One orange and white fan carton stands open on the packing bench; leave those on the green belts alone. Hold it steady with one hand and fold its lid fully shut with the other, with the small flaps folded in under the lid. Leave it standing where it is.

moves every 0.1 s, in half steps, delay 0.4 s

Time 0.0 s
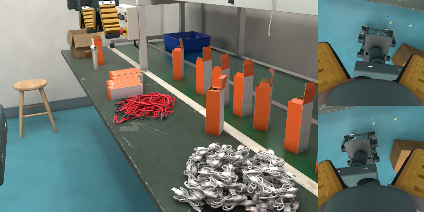C520 R467531459500600500536500407087e400467410 L441539537500600500535500407087e359468542

hold
R509502509498496495500 L509506500500504496500
R525506522493490487500 L521514502500510491500
R538512535489484481500 L532524503497516487500
R547514544488480476500 L541530503497518483500
R548514547488480474500 L543530504498520481500
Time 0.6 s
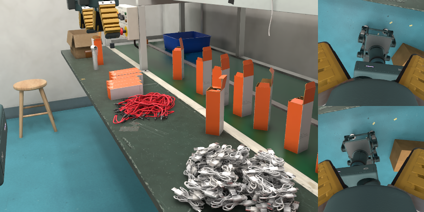C520 R468531459502600500537499407087e400467410 L441539537502600500534500406087e359468542

R548512547488480474500 L543530504499520479500
R550514547487478473500 L546532503497520479500
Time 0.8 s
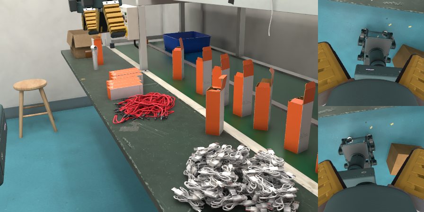C520 R472532463509600496542492410087e403468413 L445542538506600499529497404087e361469543

R551514546487478473500 L547532504496520480500
R551514546487478473500 L547532504496522480500
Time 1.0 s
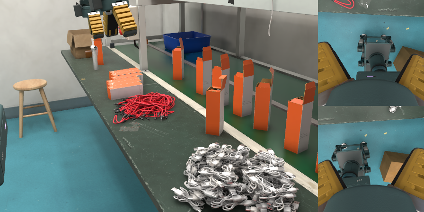C520 R477534468518598492547484413087e407468417 L450545538513599498521495402087e363470543

R551514546487478473500 L547534504497520479500
R550514547488478471500 L549534505496520478500
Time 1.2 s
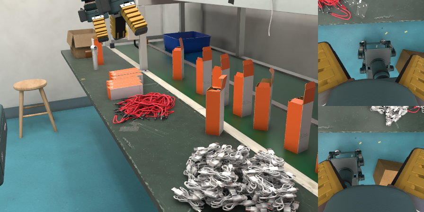C520 R483535473528595489552475419087e410470421 L455548538520598496513493401087e366471545

R550514547488478471500 L550534503496518478500
R551512546487478473500 L550536503496518478500
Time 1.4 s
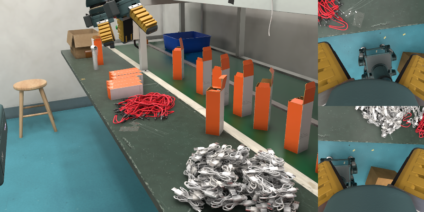C520 R488537478538591487556466425087e413471425 L460552539526596492505491401087e369473546

R551512546485478472500 L552536504494518477500
R550514547487478473500 L553538506493516479500
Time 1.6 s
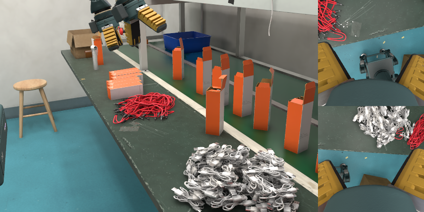C520 R494539483549586486558456431087e416472430 L465556539533594489496489401087e372475548

R550514547488478471500 L554538505494516477500
R551514546488478471500 L556540504493516474500
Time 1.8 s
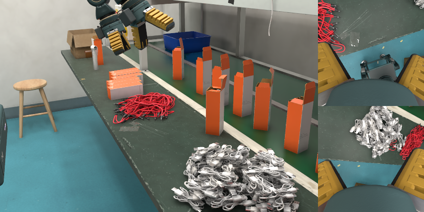C520 R499540488558580487559447439087e418474435 L471560539540590485488489401087e376478551

R551514546487480473500 L558540505493514474500
R551514546487480473500 L558540505492512476500
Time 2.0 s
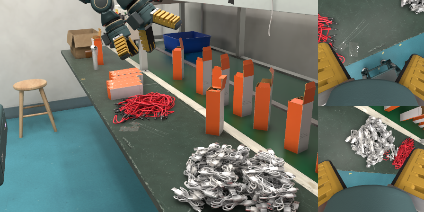C520 R505541494567573488558438447087e420476440 L477564540546586480481487403087e379482555

R551514546487478473500 L561542504492510476500
R549512545487478473500 L563544505493508474500
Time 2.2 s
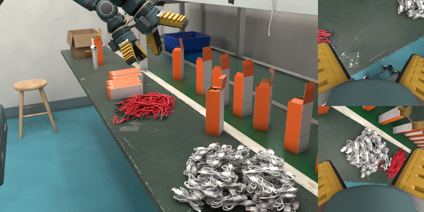C520 R511543499575565490555430455087e423479445 L483568540553581474474487404087e383488560

R551512546488478471500 L564544503494508472500
R551514546488478471500 L564546503494506472500
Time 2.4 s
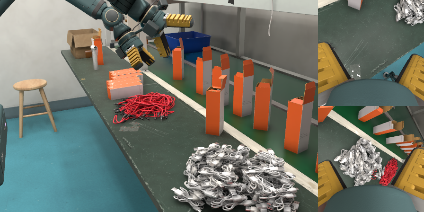C520 R516545504582557493551423462087e425482450 L489573541558575470468487406087e387496565

R549514545487478473500 L565546504492504471500
R551514546487478473500 L567546505493504470500
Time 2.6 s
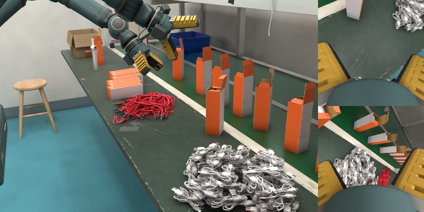C520 R521546509587549497546416471087e427485455 L496577541564569466464488408087e391505570

R552514544487478473500 L566546506495502470500
R552512544487478473500 L565546504496500471500
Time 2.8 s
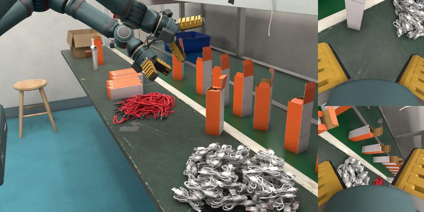C520 R527548514592539502539410479087e429490460 L503582542570561463460489409087e394516574

R552512544487478473500 L566546502497500470500
R546512539490482475500 L559542503497498474500
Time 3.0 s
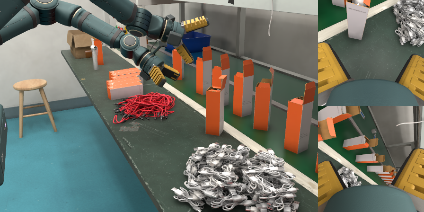C520 R532549520595530509531406486087e432495464 L511587542575552460458491410087e397530578

R537510530492486480500 L545534505496498480500
R521504517495490488500 L527520500498500486500
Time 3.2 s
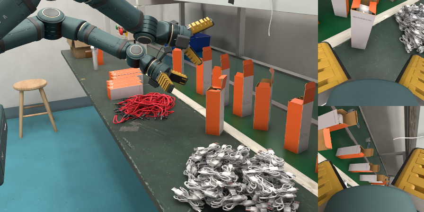C520 R538550525596522515523403494087e435501467 L518592543580543459457495410087e400544579

R507500504498496495500
hold
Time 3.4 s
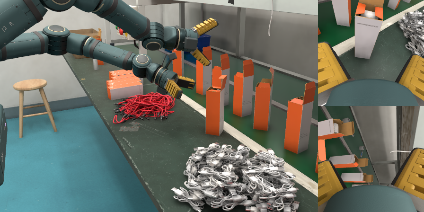C520 R543552529597514521514401499087e438507470 L525597543584535459457498410087e403558576

R500500500
L501500498
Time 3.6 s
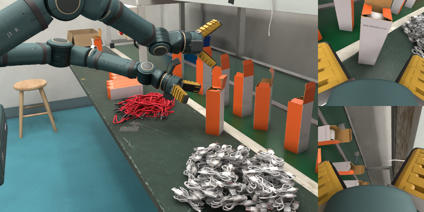C520 R546553532596510525509400502087e440511471 L528600544586530459457500410087e404566574

hold
R506502501 L504504497500500500496
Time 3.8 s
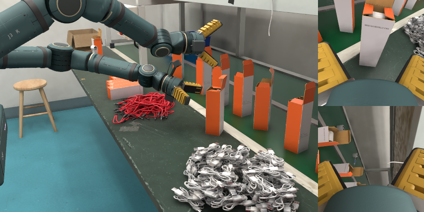C520 R546553532596509525508400502087e440511471 L528600544587529459457500410087e404567573

R526512506 L515514488
R549522509 L530524477499500502488
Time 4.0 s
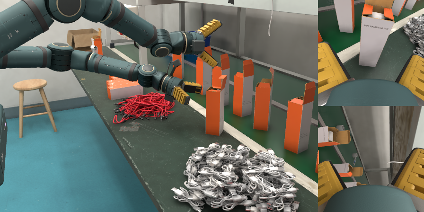C520 R546553532596509525508400502087e440511471 L528600543587529459457500410087e404567573

R560526501 L543526472
R558524491 L547518474500500500494
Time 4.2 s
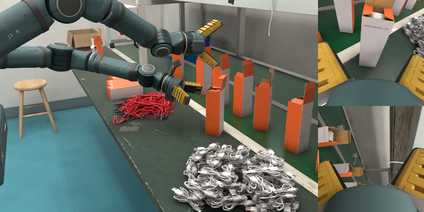C520 R546553532596509525508400502087e440512471 L528600543587529459457500410087e404567573

R549526482 L537510480
R539530479 L526506488502500501476
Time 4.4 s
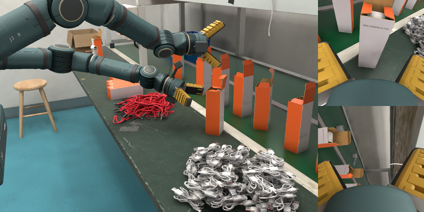C520 R551555533596509525509400502087e442518473 L531602541586529459457500410076e407570569

R524532488 L513502496
R509528496
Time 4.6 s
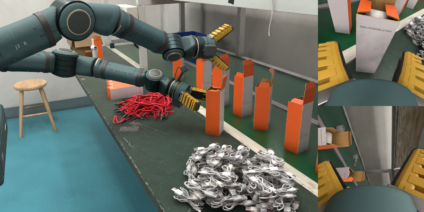C520 R558558532596509525509400502087e445527473 L537605538586529459457500410071e412572562

R500516500
hold
